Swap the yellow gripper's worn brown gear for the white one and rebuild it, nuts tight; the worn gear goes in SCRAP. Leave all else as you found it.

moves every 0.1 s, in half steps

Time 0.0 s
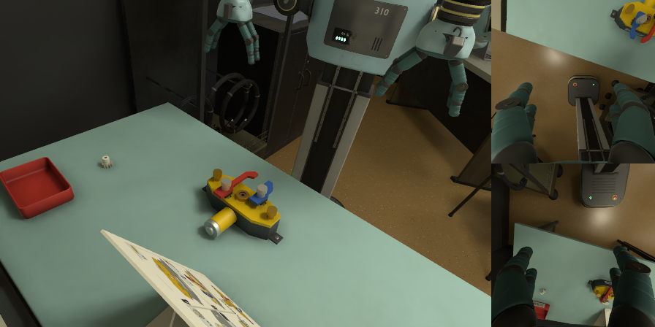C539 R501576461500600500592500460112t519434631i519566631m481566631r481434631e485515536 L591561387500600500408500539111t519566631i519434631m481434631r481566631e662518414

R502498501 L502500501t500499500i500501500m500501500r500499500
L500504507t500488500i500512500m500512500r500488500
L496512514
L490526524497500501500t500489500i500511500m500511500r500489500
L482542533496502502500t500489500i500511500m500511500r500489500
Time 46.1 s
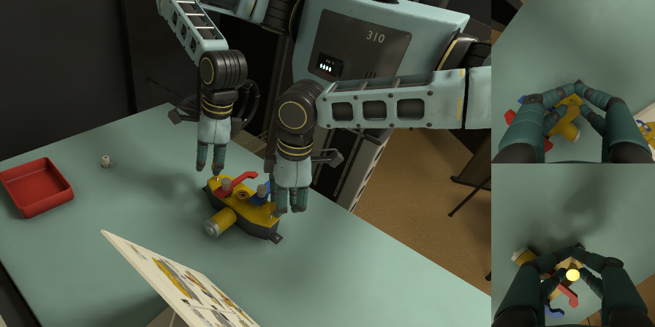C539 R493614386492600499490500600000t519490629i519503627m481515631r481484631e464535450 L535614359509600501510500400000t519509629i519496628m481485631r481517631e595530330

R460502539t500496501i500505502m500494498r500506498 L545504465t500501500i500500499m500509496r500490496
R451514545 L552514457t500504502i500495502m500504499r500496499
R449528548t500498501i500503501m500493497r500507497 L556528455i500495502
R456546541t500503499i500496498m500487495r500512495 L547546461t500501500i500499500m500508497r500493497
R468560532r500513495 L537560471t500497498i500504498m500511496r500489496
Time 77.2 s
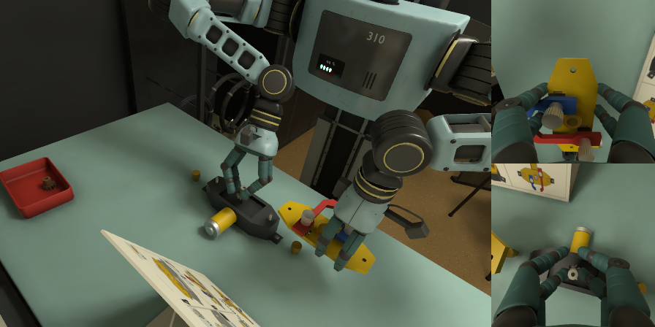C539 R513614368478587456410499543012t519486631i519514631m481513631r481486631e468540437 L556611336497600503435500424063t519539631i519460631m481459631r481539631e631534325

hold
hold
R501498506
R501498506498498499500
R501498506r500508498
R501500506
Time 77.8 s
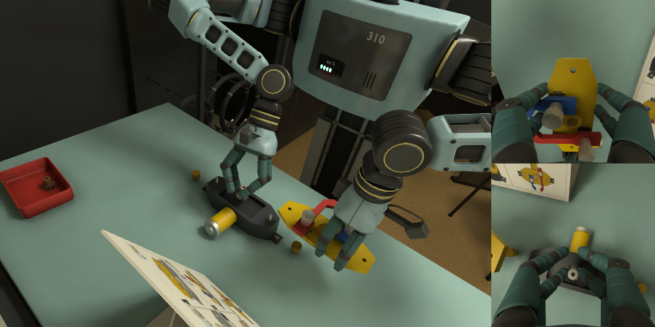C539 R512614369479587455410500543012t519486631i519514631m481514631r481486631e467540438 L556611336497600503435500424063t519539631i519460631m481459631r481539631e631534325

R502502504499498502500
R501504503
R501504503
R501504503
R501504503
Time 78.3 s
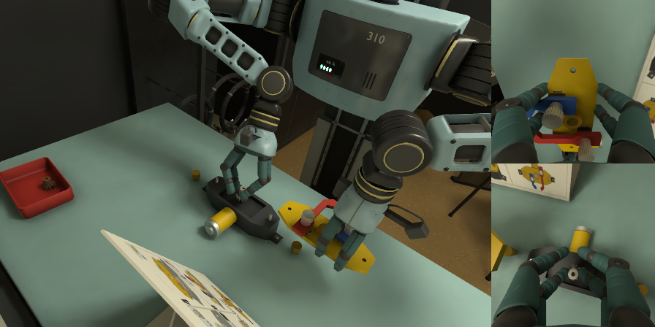C539 R512615369479586455409500542012t519486631i519514631m481514631r481486631e467541438 L556611336497600503435500424063t519539631i519460631m481459631r481539631e631534325

R501504503
hold
hold
Rr500508497
Rm500493498
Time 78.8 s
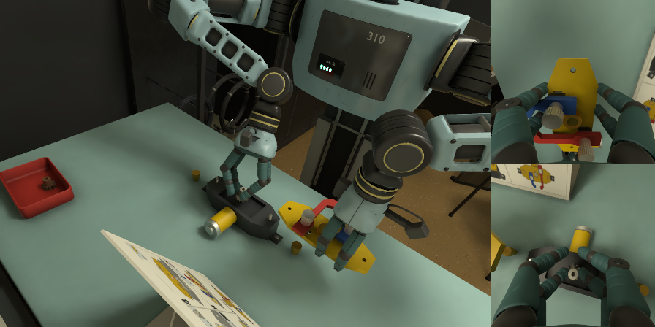C539 R512616369479587455409500542012t519486631i519514631m481514631r481486631e467541438 L556611336497600503435500424063t519539631i519460631m481459631r481539631e631534325

hold
hold
R501502503
R501504503
R501510503r500507497
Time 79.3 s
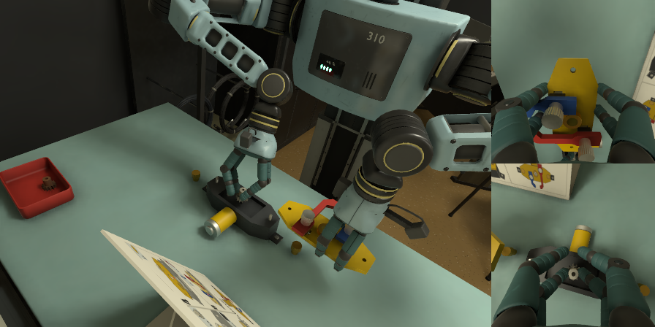C539 R513616369479587455409500542012t519486631i519514631m481514631r481487631e467541437 L556611336497600503435500424063t519539631i519460631m481459631r481539631e631534325

R500512504
R500514504m500492497
R500514504r500507497
R499512502
R499510502
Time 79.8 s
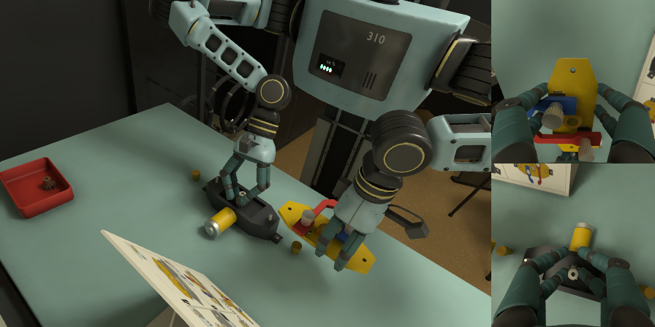C539 R512619369479586455409500542012t519486631i519514631m481514631r481486631e467543437 L557611336497600503435500424063t519539631i519460631m481459631r481539631e631534325

hold
R500504504
hold
Rr500508497
R501500503
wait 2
Rt500493500i500507500m500502498r500500498
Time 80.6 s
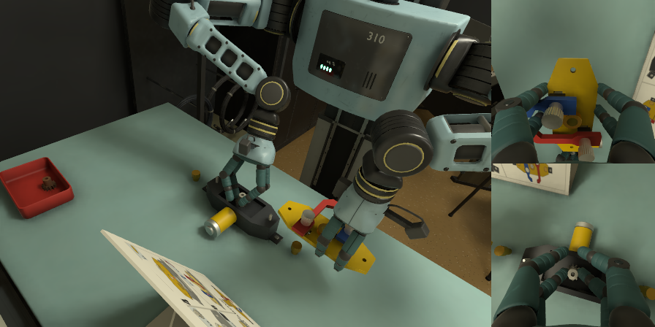C539 R512620369479587455409500542012t519486631i519514631m481513631r481486631e467544437 L556611336497600503435500424063t519539631i519460631m481459631r481539631e631534325

Rm500503498r500499498
Rt500494500m500504498r500498498
Rm500505500r500498499
Rm500505501r500497499
Rm500504502r500496501
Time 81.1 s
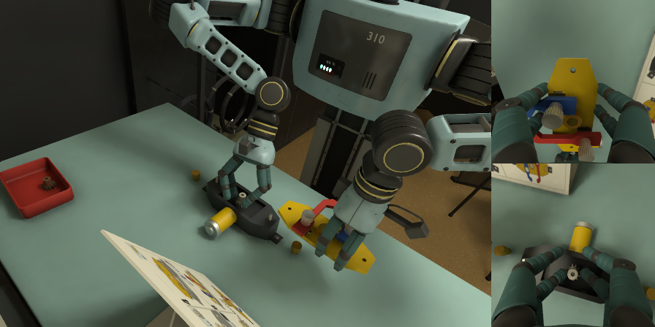C539 R512620369479587455409500542026t519479631i519521631m481519630r481482629e467544437 L556611336497600503435500424063t519539631i519460631m481459631r481539631e631534325

Rr500496502
hold
hold
R501498503501510498500
R501496503501518498500t500505500i500495500m500495500r500504500
R501496503501518498500
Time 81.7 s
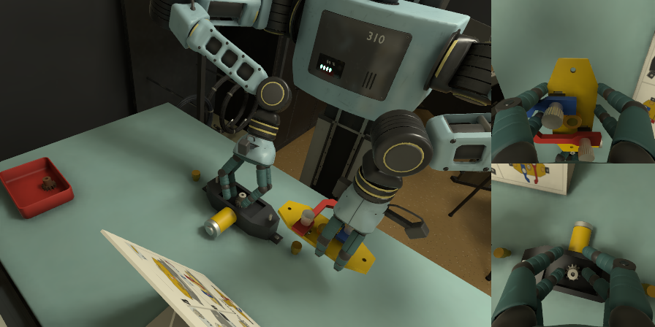C539 R512620369477587456411500546024t519480631i519520631m481520631r481480631e468544436 L556611336497600503435500424063t519539631i519460631m481459631r481539631e631534325

Rt500505500m500495500r500505500
R501498503t500504500i500496500m500495500r500504500
Rt500502499m500497499r500502499
Rt500505499i500492498m500492498r500507498
Rt500501499i500498499m500498499r500502499
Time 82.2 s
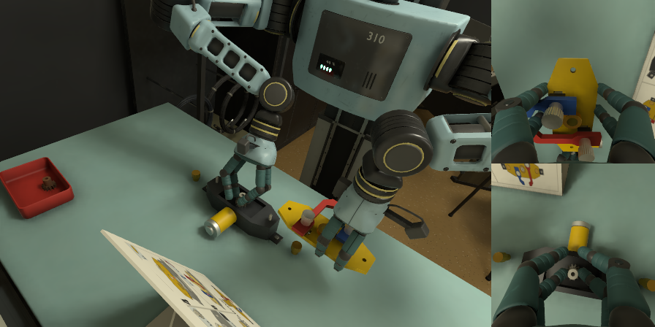C539 R512620369475587457413500550012t519486631i519515631m481515631r481484631e468545435 L556611336497600503435500424063t519539631i519460631m481459631r481539631e631534325

Rt500504499i500495498m500493498r500507498
Rt500505498i500492497m500489496r500511496
Rt500506498i500491496m500487495r500512495
Rt500496502i500504502m500500501r500501501
hold
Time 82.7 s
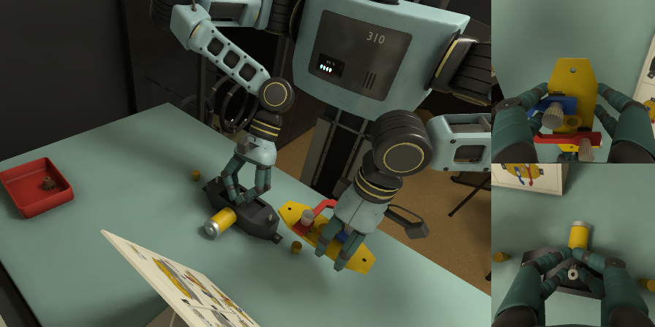C539 R512620369475587457413500550000t519491629i519506628m481513631r481486630e468545435 L556611336497600503435500424063t519539631i519460631m481459631r481539631e631534325

Rt500489502i500513503m500507500r500494501
Rt500491500i500511501m500509499r500493500
Rr500493500
Rt500497500m500503500r500497500
hold
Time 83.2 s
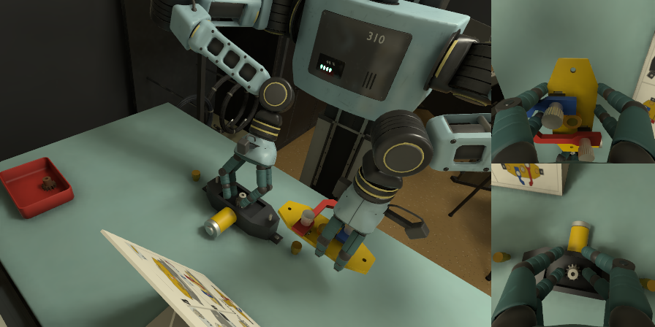C539 R512620369475587457413500550025t519479631i519520631m481522631r481478631e468544435 L556611336497600503435500424063t519539631i519460631m481459631r481539631e631534325

hold
R502494504499500502500 L501494506500498500500
R501486506 L502492508
R500470504
R496460507500502500500t500498500i500502500m500502500r500498499 L501494506500500500500
R482456517507512497500
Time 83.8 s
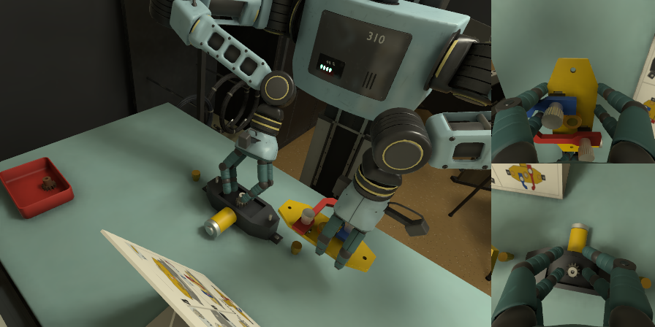C539 R512616370475587457414500550026t519479631i519521631m481522631r481478631e468542436 L557610337498600502435500424063t519539631i519460631m481459631r481539631e631534325

R462462531511524493500r500499500e489474533 L498496503
R435476552518542485500e480480556 L488496512
R413488569523554481500 L474496524
R400498582525562475500 L455496543
R397504587524566473500 L436498557
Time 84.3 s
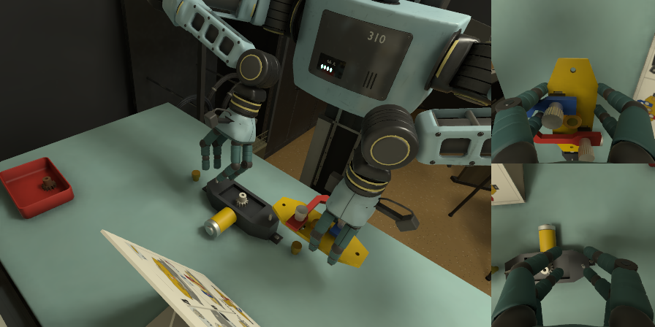C539 R498611381475594476432500574029t519477631i519523631m481523631r481477631e463539449 L553611339498600502435500424063t519539631i519460631m481459631r481539631e626533324

R401510584521566470500 L426498567
R413518576517566473500 L421498571
R439534557512562477500 L421500571e395492518
R462550538509558482500 L422500569
R483550520505548489500 L423500568
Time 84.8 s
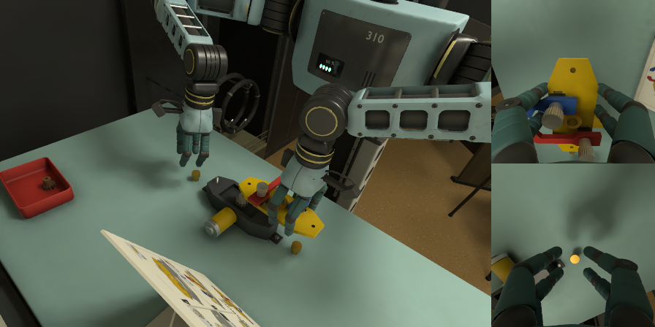C539 R482617395488599497474500596029t519477631i519523631m481523631r481477631e461544466 L536612354499600502435501424063t519539631i519460631m481459631r481539631e604532326

R494540510504536493500 L425500569
R501524506 L431502563
R502510504500508500500 L441508553i500540488m500541487
L461516537
L480524521
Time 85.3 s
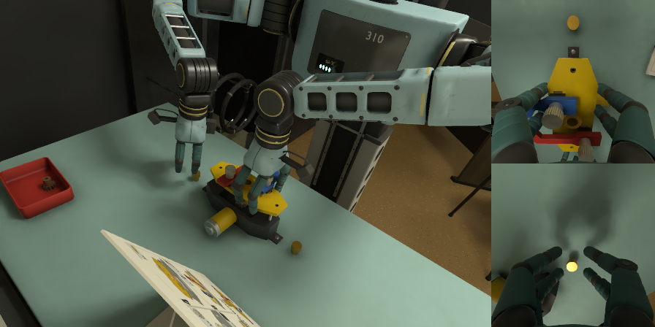C539 R480623397491600500490499599029t519477631i519523631m481523631r481477631e460546466 L521614366499600502435501424063t519539631i519460631m481459631r481539631e587534333

L496524507
R506498499500500500500 L502518501
L503508499
hold
R502498501
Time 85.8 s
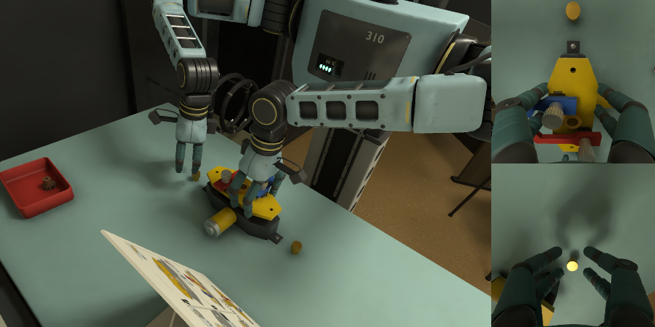C539 R481623396491600500490499599029t519477631i519523631m481523631r481477631e460546466 L520618367498600502435500424063t519539631i519460631m481459631r481539631e585536333

hold
hold
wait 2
R504498500e499490497 L506496499
Re501490491
R506498499
